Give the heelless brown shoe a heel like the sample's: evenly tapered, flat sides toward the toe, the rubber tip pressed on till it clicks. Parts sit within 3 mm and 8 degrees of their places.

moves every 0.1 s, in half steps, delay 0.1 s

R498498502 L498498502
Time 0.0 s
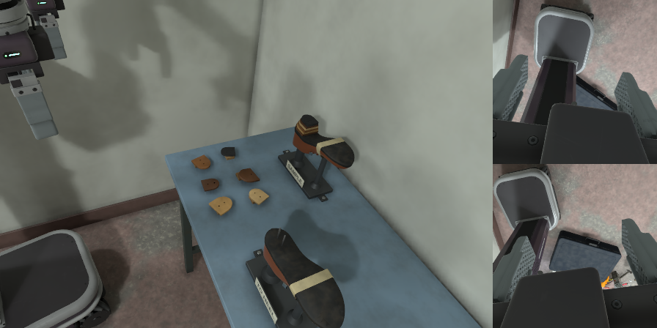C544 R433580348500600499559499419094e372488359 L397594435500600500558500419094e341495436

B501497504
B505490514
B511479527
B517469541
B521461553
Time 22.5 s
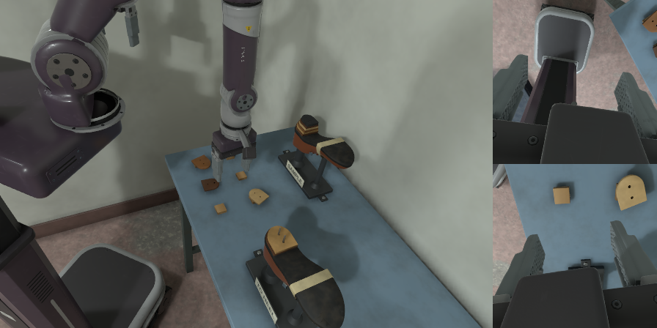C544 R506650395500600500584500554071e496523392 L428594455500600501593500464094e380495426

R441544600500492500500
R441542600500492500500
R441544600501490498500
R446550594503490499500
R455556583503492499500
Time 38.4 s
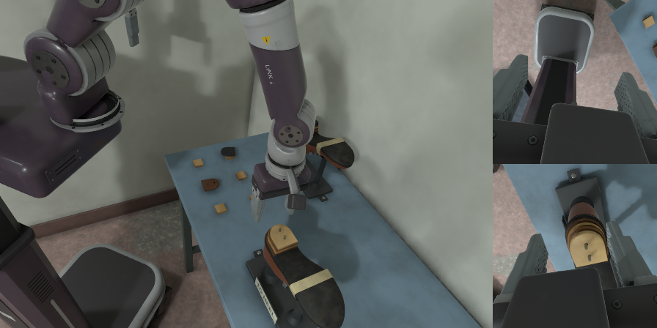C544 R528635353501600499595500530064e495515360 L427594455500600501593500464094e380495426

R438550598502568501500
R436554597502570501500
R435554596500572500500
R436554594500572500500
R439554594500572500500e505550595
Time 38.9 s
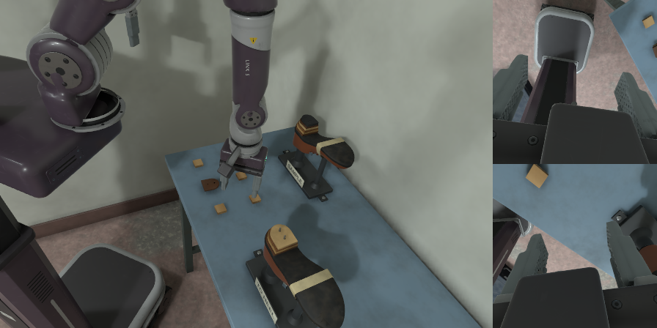C544 R511648379500600500595500469064e499521378 L428594455500600501593500464094e380495426

R443552594500570500500e494552600
R445554595501570498500e489556604
R443564587503568499500
R451568575503562499500
R465562551503546499500
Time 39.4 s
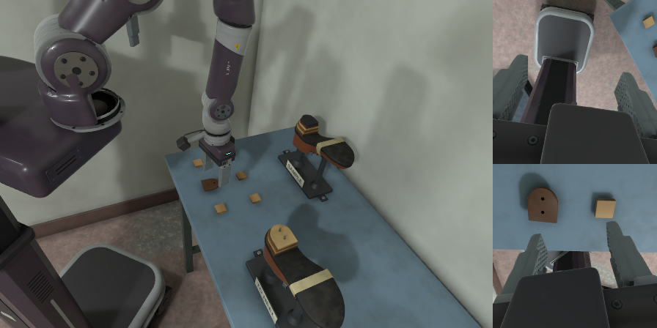C544 R495664404500600499557499418064e498536405 L428594455500600501593500464094e380495426

R479548527503530499500
R490526510
R496508502503504499500
R498500499
hold
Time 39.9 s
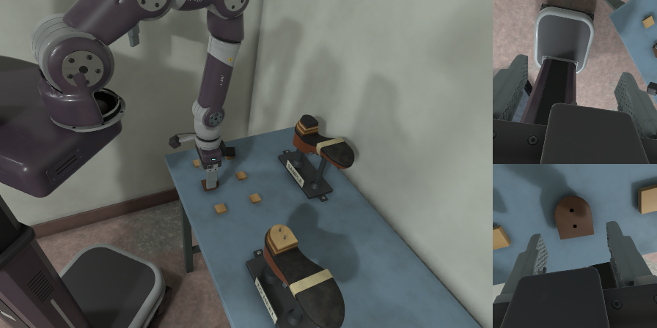C544 R490675411500600500535500407064e496547415 L428594455500600500593500464094e380495426

R498500499500500500488
R498514499
R500528500
R500534500
R497530501
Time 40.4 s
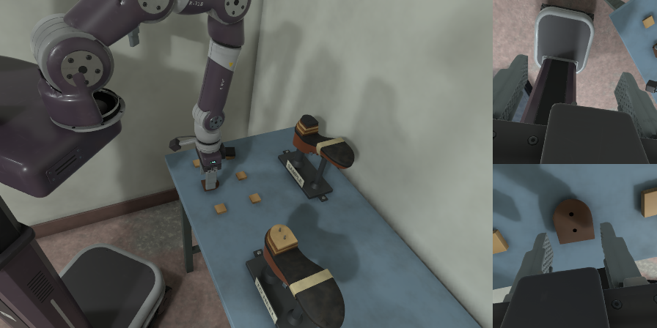C544 R490678411500600500535500406052e497550415 L428594455500600500593500464094e380495426

R497518501
R498506499500500500478
hold
hold
hold
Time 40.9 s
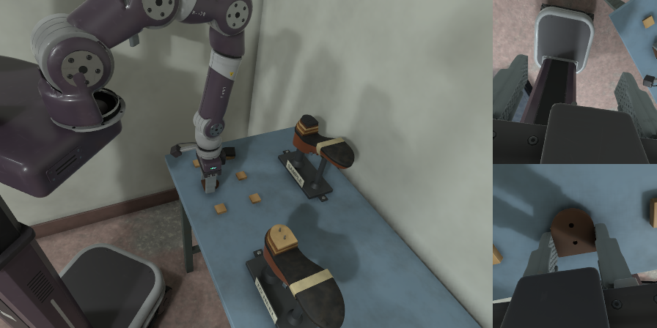C544 R490683411500600500535500406042e497555416 L428594455500600500593500464094e380495426

R498494499
R498476499
R500456493501496498500
R514432473500486500500
R529418450500474500500
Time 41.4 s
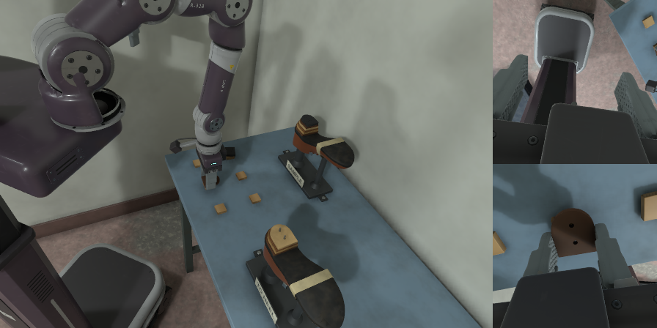C544 R491676410500600500538500407042e497550415 L428594455500600500593500464094e380495426

R541416429500458500500
R546422418499444502500
R551426414497436501500
R554428414498434499500
R551430414498434499500
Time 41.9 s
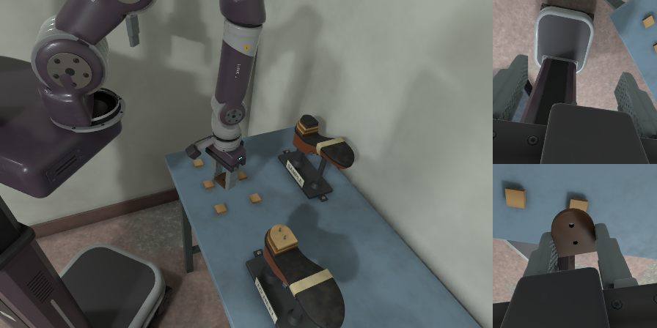C544 R504655390500600501575500434042e500529391 L428594455500600500593500464094e380495426

R550430413500432500500e479444420
R557428413500432500500
R558428411500432500500
R557438406497432501500
R559450402497434501500
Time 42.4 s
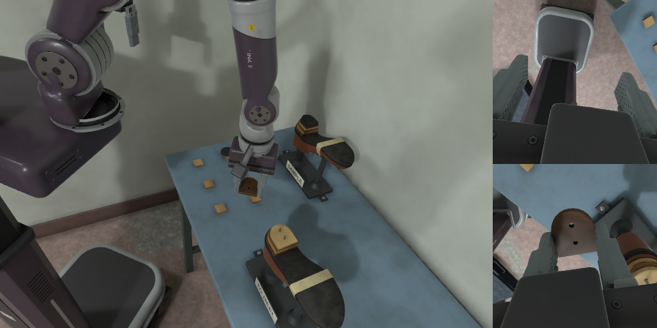C544 R519637367500600501600500490042e495515370 L428594455500600500593500464094e380495426

R560470401500436500500
R558488404500440500500
R547502423498456499500
R533508448498472496500
R515506474
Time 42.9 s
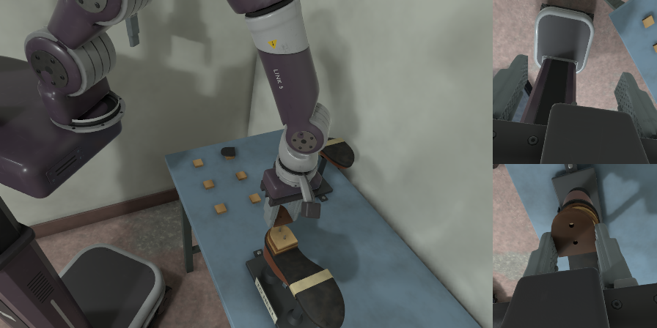C544 R534633345499600501592501539042e496517356 L428594455500600500593500464094e380495426

R504500491498496499500
hold
hold
R501502491
R504508483
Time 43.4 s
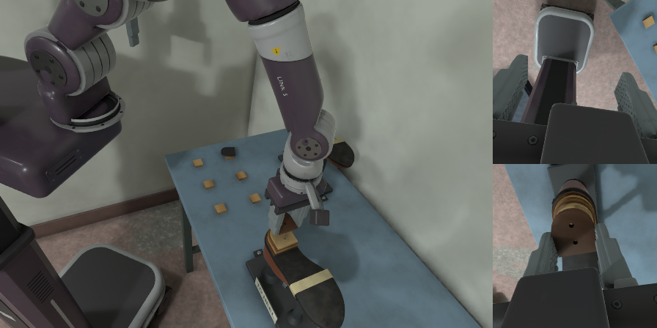C544 R535634342500600500591500542042e497518354 L428594455500600500593500464094e380495426

R503512488
R501516496
R499514497
R498514499
R497514501
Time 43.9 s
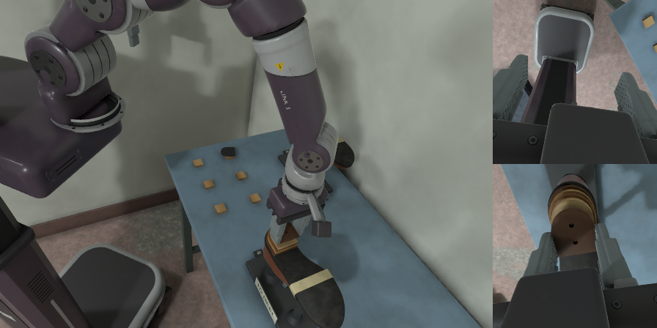C544 R536638340500600500591500542042e499522352 L428594455500600500593500464094e380495426

R497514501
hold
hold
hold
hold
R497502501
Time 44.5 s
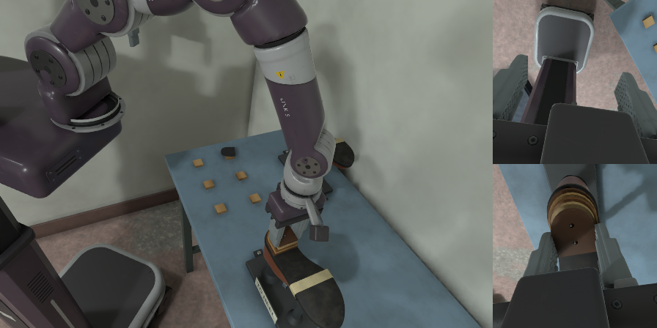C544 R536641340500600500591500542042e500524352 L428594455500600500593500464094e380495426

R497506501
hold
R500500500500500500513
hold
hold
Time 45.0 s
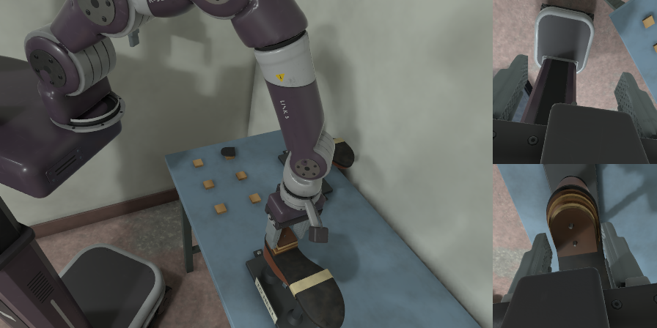C544 R536642340500600500591500542055e500524352 L428594455500600500593500464094e380495426

hold
R497494501
R495478507
R492462519500498500506
R482462551500496500500
R473474586500490500500
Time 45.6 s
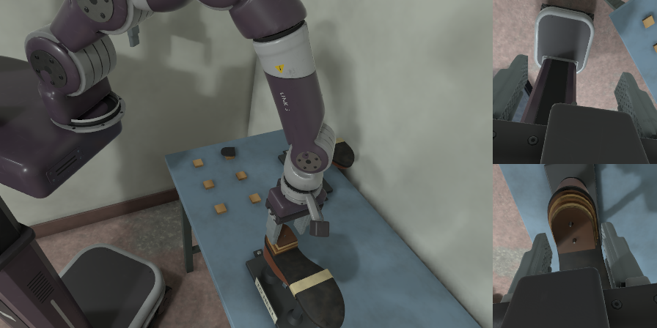C544 R536638342500600500590500543055e499521353 L428594455500600501593500464094e380495426

R467496608500482500500
R467516616502472501500
R467528616502464501500
R468534614502460501500
R465538614502458501500
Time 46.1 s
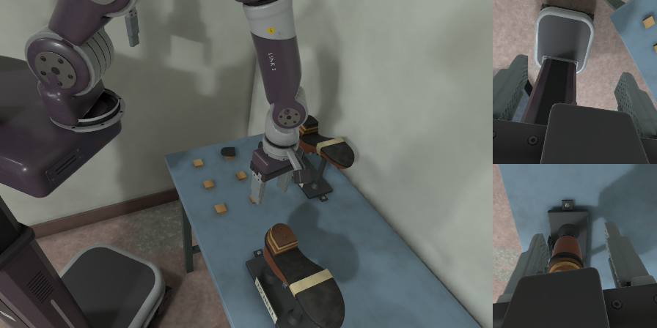C544 R528638369500600499580500560061e497517370 L428594455500600500593500464094e380495426

R465538614503456499500
R467538613503456499500
R465538614503456499500
R465538614503456499500
R467538613503458499500
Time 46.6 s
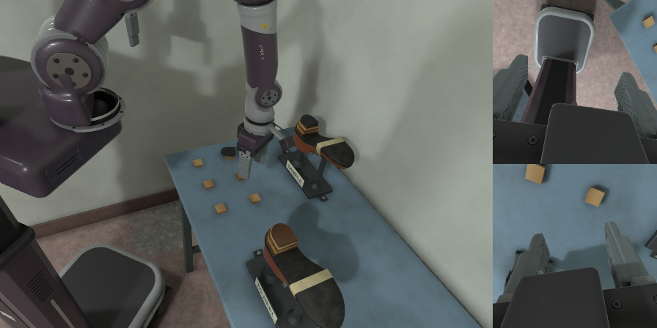C544 R519648399500600499551501586061e498524393 L428594455500600501593500464094e380495426

R468538614503456499500
R467538616502456501500
R465538614502458501500
R467540613503458499500
R469548605503460499500
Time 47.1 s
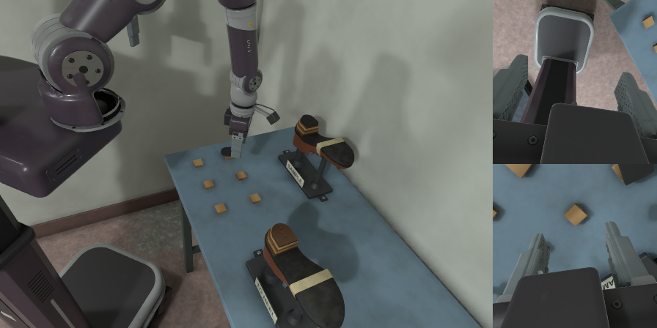C544 R511659429499600499514501599061e493535416 L428594455500600501593500464094e380495426

R472554595503466499500
R479554566503476499500
R490544536503486499500
R495526514
R498508503503498499500
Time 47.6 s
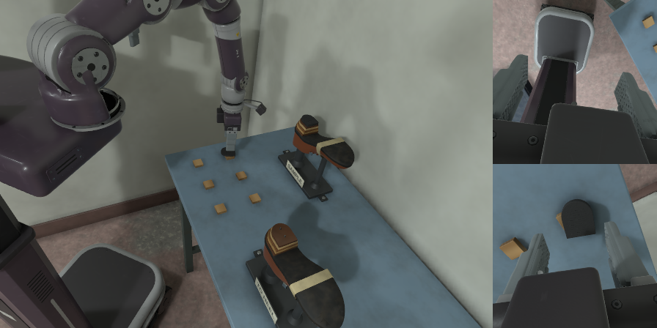C544 R505673450500600499487501599061e487550430 L428594455500600500593500464094e380495426

hold
hold
hold
hold
R498514499500500500488
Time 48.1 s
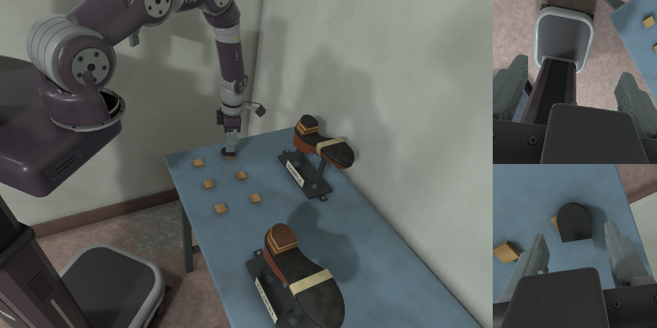C544 R505674450500600500486500599061e487551430 L428594455500600500593500464094e380495426

R498530499
R498536499
R498532499
R498520499
R498508499501500498478
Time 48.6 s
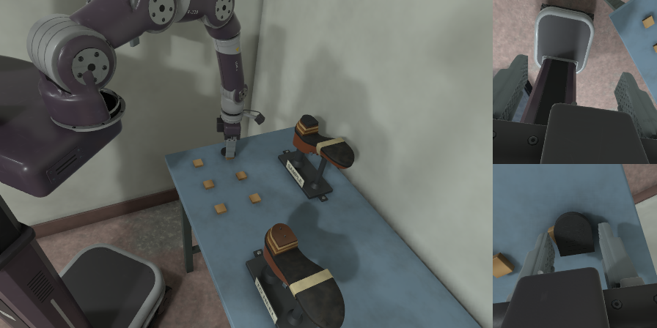C544 R505682450500600499486501599049e488558431 L428594455500600500593500464094e380495426

hold
hold
R498498499
R498494499
R499478497
R500456490
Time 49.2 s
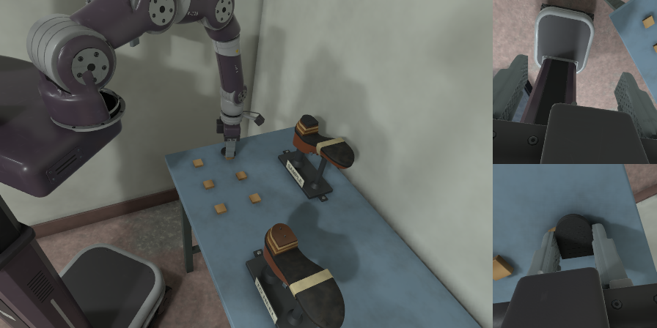C544 R505682450500600500486500599036e488559431 L428594455500600500593500464094e380495426

R505436465500506500500
R514426437499514502500
R521430413499524502500
R524438398499530502500
R524444393497536501500
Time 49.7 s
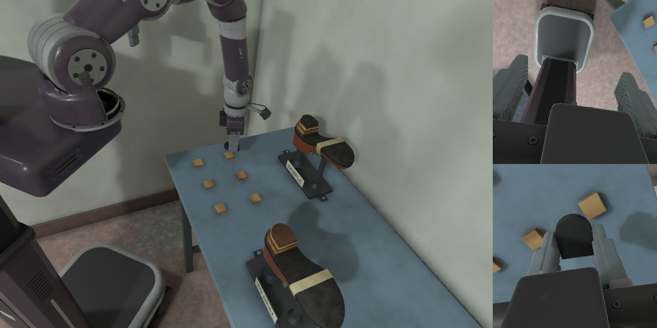C544 R508667439500600501496499600036e491542422 L428594455500600500593500464094e380495426

R526446392497540501500
R526446392497542501500
R524448390497542501500
R525448389497542501500
R527448390497544501500
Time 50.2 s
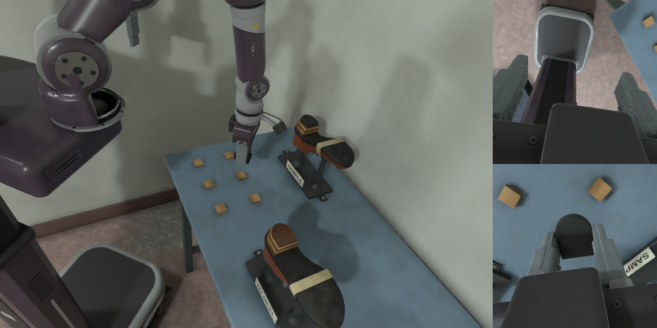C544 R516652410500600501532499595036e497528401 L428594455500600500593500464094e380495426

R526446392497542501500
R526448392498542499500
R525452389498542499500
R526456387499542502500
R528464384499542502500
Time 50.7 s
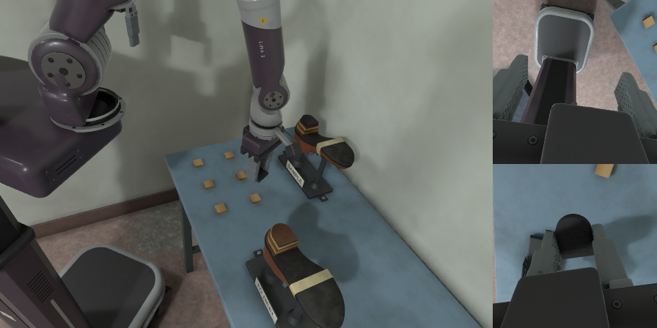C544 R524639382501600501565499576036e496517378 L428594455500600500593500464094e380495426

R530474385497542501500
R529484387497538501500
R528492391497532501500
R521496413498524499500
R513498439498514499500
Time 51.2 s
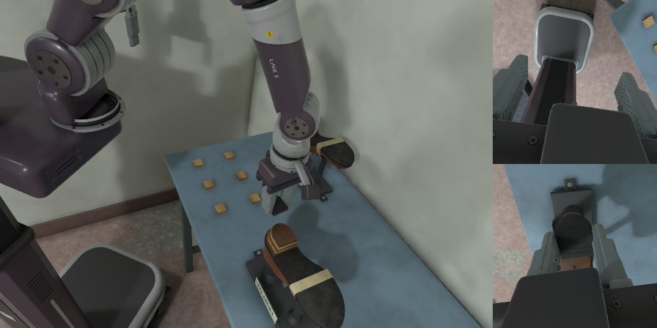C544 R532633352500600501587500549036e495516360 L428594455500600500593500464094e380495426

R507496468497508501500
hold
R498498499498500499500
hold
hold
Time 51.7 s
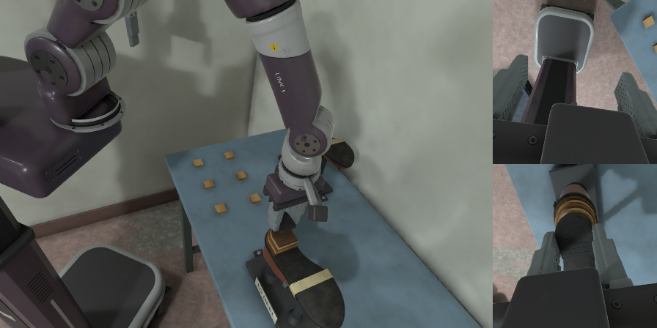C544 R535633344500600500591500542036e496518355 L428594455500600500593500464094e380495426

R501502491
R505508482
R506512485
R503514492
R501514496
